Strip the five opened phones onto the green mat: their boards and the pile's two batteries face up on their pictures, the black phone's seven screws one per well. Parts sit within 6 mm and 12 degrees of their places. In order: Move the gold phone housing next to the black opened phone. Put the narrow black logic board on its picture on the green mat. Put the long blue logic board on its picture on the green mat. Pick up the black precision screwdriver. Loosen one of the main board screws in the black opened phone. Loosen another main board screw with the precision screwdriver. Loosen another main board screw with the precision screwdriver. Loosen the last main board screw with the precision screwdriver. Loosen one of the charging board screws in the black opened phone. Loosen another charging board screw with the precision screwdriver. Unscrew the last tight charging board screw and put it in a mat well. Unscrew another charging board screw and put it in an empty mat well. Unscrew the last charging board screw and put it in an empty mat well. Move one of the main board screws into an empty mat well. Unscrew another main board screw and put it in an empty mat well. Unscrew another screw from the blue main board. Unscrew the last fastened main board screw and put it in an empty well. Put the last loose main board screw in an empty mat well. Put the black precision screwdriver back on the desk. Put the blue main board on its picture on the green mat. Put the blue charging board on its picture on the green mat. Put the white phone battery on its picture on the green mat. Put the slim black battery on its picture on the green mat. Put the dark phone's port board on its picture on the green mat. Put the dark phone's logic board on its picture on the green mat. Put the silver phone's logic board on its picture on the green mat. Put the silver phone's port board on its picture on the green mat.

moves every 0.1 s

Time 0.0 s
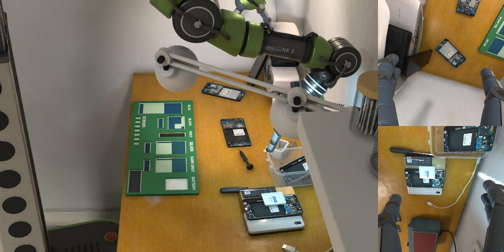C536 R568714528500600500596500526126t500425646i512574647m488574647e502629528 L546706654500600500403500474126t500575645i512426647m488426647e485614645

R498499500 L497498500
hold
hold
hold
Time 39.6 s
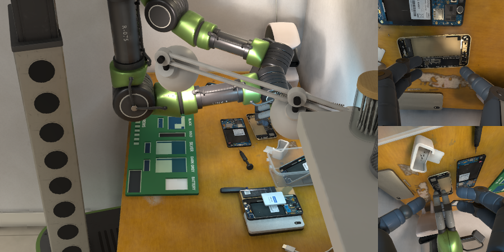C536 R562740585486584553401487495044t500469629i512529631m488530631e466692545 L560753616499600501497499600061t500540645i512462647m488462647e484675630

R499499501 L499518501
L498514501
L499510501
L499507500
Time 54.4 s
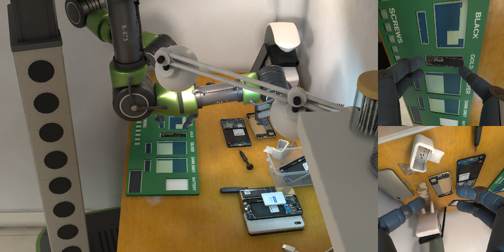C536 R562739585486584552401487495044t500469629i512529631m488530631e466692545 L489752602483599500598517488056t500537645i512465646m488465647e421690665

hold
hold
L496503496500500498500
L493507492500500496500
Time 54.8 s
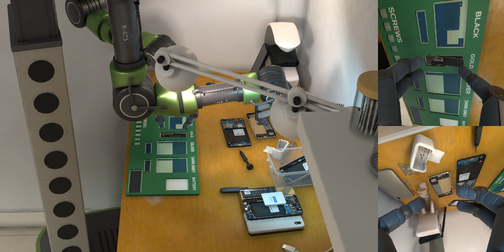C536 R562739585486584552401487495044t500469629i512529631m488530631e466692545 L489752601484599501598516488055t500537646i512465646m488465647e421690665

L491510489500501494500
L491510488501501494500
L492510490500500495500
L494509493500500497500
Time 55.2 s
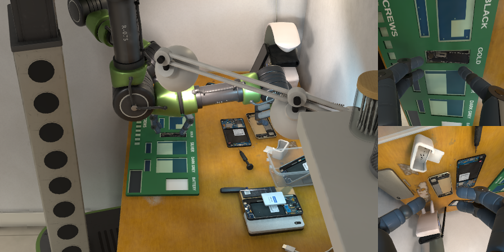C536 R562739585486584552401487495044t500469629i512529631m488530631e466692545 L487756597490600501599510488055t500537646i512465646m488465647e422689667

L497508497
L498506499
L499504500
hold
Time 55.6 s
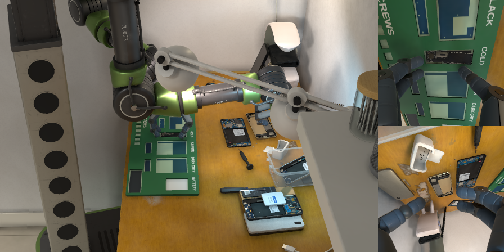C536 R562739585486584552401487495044t500469629i512529631m488530631e466692545 L486758597491600501599509487055t500537646i512465646m488465647e423689667

hold
hold
L499500501
L499500502
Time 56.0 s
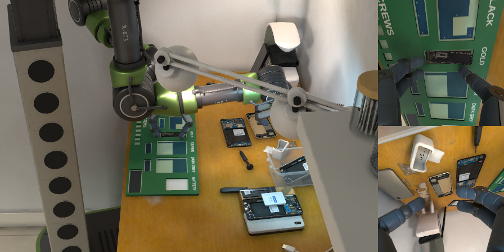C536 R562739585486584552401487495044t500469629i512529631m488530631e466692545 L486758597491600501599509487055t500537646i512465646m488465647e423689667

L499500504
L499499504
L499499504
L499499504
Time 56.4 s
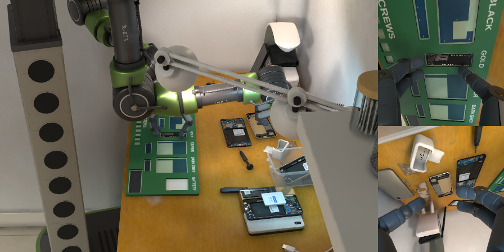C536 R562739585486584552401487495044t500469629i512529631m488530631e466692545 L486758598491600501599509487055t500537646i512465646m488465647e422689668

L499498503
L499497502
L499493501
L499489500
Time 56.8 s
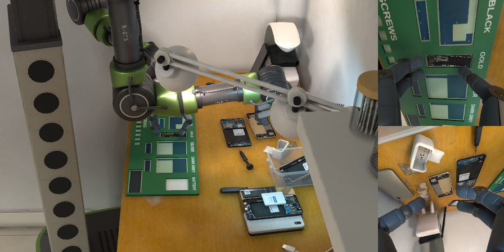C536 R562739585486584552401487495044t500469629i512529631m488530631e466692545 L486757599491600501599509487055t500537646i512465646m488465647e421689668

L499483500
L499479500
L499483500
hold
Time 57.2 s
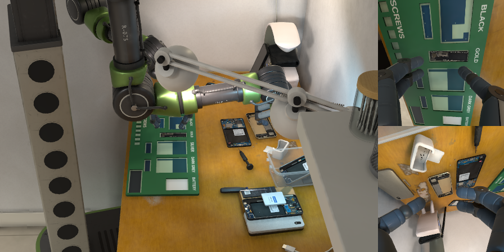C536 R562739585486584552401487495044t500469629i512529631m488530631e466692545 L486751599491600501599509487055t500537646i512465646m488465647e421689669

hold
hold
hold
R499497503501508500500 L501500504500498500500t500499500i500501500m500501500
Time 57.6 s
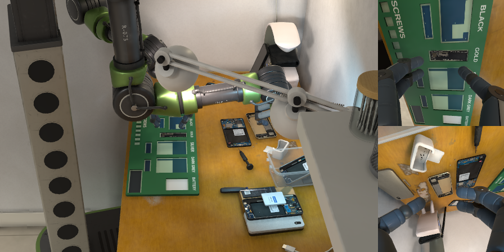C536 R562739585486584553401487495044t500469629i512529631m488530631e466692545 L486750599491600501599509487055t500537646i512465646m488465647e421689669

R498495507502517500500 L503500508500496499500t500495499i500504500m500504499
R496493512504528500500 L505500513500493499500t500499500i500501500m500501500
R495492516505535499500 L506500516500491499500t500495499i500504499m500504499
R494492519505539499500 L508500517500490499500t500499500i500502500m500502500
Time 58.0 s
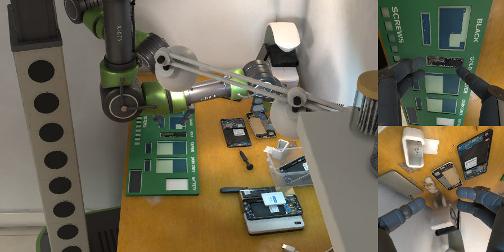C536 R561737589504582557405486526044t500469629i512529631m488530631e459691544 L488751603492600500600508495048t500533645i512468646m488468646e419689669

R494491520505540498500 L508499518500490499500t500496500i500503500m500503500
R494491521505540497500 L509499518501490499500t500500501i500499501m500500501
R494492522505541496500 L509499518501490499500i500500501
R494493523505541496500 L509500518501490499500
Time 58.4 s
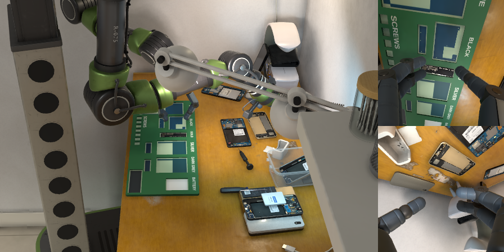C536 R560735596532578553426486566044t500469629i512529631m488530631e452691539 L491750609493600500599507507047t500532646i512468647m488468647e417688669

R493493523505542496500 L508500518500490499500
R493493521503542497500 L508500518500490499500
R493494520500541499500 L508500518500490499500
R494495517498541504500 L508500518500491499500
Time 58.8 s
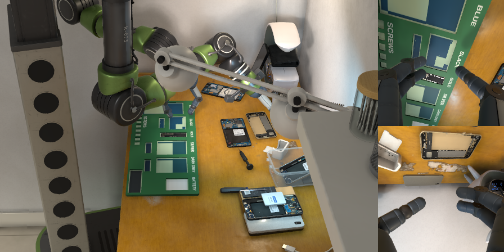C536 R558733603556576533465485593044t500469629i512529631m488530631e458691539 L494751616494600499598506519047t500532646i512469647m488468647e415688668

R495496516498540508500 L509500518500491500500
R495497514502539509500 L509500518501490500500
R494498515508538508500 L509500518501490499500
R492499513516535505500 L508500518501490499500
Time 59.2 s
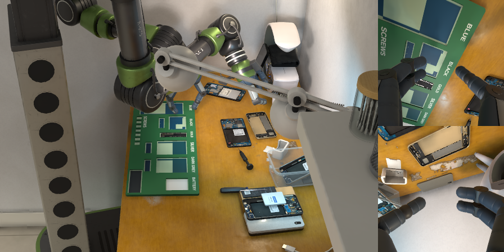C536 R556733608559580510511480597044t500469629i512529631m488530631e470691552 L498751622494600498595506530047t500532646i512469647m488468647e413688666

R492500512523532503500 L508499518501490499500
R491500510527530502500 L508499517501490499500
R492500510528529503500 L508499517500490499500
R493500509527530505500 L508500517500490499500
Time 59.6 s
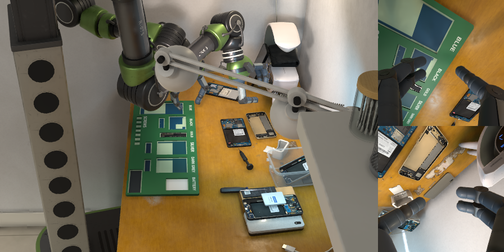C536 R554733612560579512544454577044t500469629i512529631m488530631e472691554 L501751628495600498591505541047t500532646i512469647m488468647e412688664

R494500509526531507500 L508500518501490499500
R494500509525532510500 L508500518501490499500
R494500509523532511500 L508500518501490499500
R494500508521533514500 L508500517501490499500
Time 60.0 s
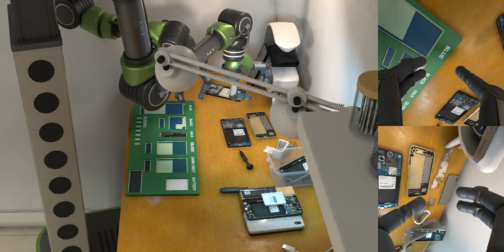C536 R552733615556582513572444540044t500469629i512529631m488530631e473691554 L504751634496600498586504552047t500532646i512469647m488468647e412688661

R494500508518533516500 L509499517501491500500
R494500508516533518500 L509499517501491500500
R494500510513533519500 L509499518500490499500
R494501510511533521500 L508500518501490499500
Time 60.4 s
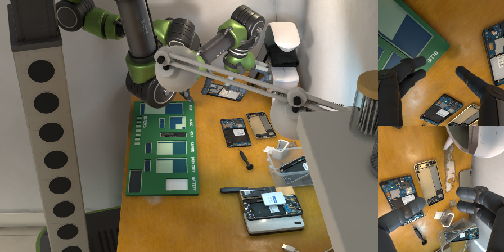C536 R550734618543590509590457498044t500469629i512529631m488530631e477690556 L507751640497600498579504561047t500532646i512469647m488468647e413689659

R494501511508532523500 L508500518501490499500
R494501512505532525500 L508500517501490500500
R494501513501531525500 L508499517501490500500
R492503514501532522500 L508499517501490499500
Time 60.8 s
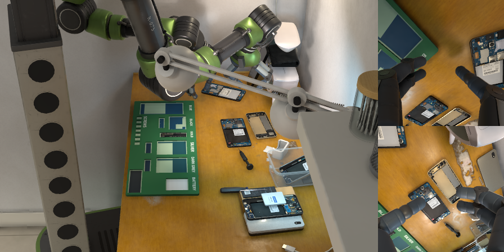C536 R547734622518598502591484461044t500469629i512529631m488530631e485688561 L510751646497600498571503570047t500532646i512469647m488468647e415689656

R491503514502533516500 L508499518501490499500
R490504513505536507500 L508500518501490499500
R490504513507538500500 L508499517501490499500
R488506515505539497500 L508499517501490499500
